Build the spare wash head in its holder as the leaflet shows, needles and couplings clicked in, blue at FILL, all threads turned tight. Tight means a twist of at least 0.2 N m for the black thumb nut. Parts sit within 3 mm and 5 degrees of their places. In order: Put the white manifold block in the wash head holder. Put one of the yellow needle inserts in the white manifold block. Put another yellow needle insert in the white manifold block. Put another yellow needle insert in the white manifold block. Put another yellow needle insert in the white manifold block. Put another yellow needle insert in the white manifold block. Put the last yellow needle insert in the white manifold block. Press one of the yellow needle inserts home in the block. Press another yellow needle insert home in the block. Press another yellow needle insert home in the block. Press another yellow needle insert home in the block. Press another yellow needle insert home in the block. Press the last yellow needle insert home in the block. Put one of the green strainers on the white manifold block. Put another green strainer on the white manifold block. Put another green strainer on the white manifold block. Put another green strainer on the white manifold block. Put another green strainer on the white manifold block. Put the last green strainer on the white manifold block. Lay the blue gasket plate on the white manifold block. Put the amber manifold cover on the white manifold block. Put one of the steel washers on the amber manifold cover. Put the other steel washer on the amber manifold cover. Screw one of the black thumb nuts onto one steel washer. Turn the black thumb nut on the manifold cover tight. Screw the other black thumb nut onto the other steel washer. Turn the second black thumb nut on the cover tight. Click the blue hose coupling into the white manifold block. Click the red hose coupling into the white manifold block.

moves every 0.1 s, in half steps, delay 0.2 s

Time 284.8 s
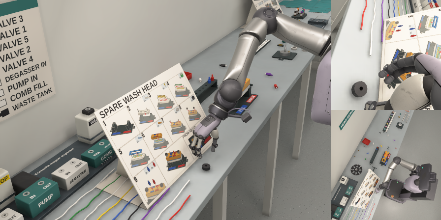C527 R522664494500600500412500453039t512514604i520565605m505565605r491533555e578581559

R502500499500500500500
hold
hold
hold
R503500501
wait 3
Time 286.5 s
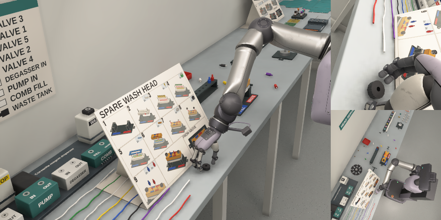C527 R522674492500600500412500452039t512514604i520565605m505565605r491533555e575589558

Rt501512500i500488500m500488500
Rt501506500i499497500m500497500
Rt501512498i499495499m500495498r500501498
Rt501518495i499492498m500492497r500500497
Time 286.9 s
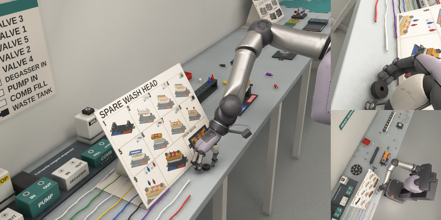C527 R522675492500600500412500452026t513520605i521558606m505558606r491533555e575590557

hold
Rt501513496i499491498r500500498
Rt501514496m499492498r500500498
Rr500500498
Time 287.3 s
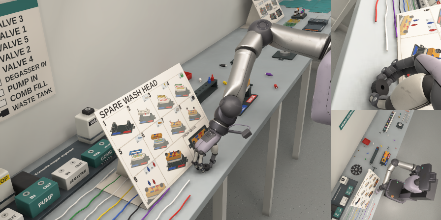C527 R522675492500600500412500452019t513525604i520556605m506556605r491534552e575590557

Rr500500498
hold
Rr500501498
hold
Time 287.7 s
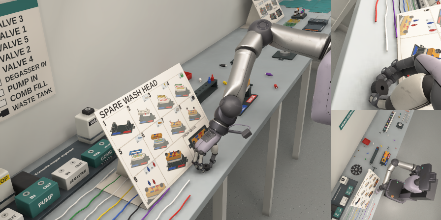C527 R522675492500600500412500452018t513525604i520556605m505556605r491534549e575590557

R503488501500502500500
R503468501500504500500r500501498e509478505
R512446508500514500500e517466515
R528434521500528500500
R544430534500540500500
